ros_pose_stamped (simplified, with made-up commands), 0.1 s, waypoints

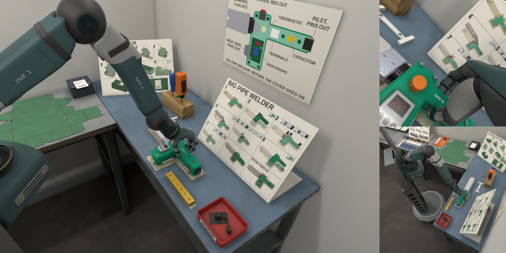R 440 -410 853, -2 -1 -100, 69 -73 -1, 33, tips 16 20 124, 21 67 125, 4 67 126. Base. Camera -263 -524 1520, 79 11 -61, 14 -99 1
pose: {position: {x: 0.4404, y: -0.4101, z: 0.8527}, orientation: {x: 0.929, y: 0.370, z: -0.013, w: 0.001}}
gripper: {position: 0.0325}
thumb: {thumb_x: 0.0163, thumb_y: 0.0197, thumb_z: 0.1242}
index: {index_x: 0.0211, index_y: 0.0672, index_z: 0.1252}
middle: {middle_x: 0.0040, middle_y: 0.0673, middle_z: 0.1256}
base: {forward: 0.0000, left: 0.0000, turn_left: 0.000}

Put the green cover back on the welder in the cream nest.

pose: {position: {x: 0.4404, y: -0.4091, z: 0.8516}, orientation: {x: 0.930, y: 0.367, z: -0.008, w: 0.005}}
gripper: {position: 0.0176}
thumb: {thumb_x: 0.0177, thumb_y: 0.0397, thumb_z: 0.1193}
index: {index_x: 0.0207, index_y: 0.0551, index_z: 0.1219}
middle: {middle_x: 0.0042, middle_y: 0.0604, middle_z: 0.1230}
base: {forward: 0.0000, left: 0.0000, turn_left: -0.001}
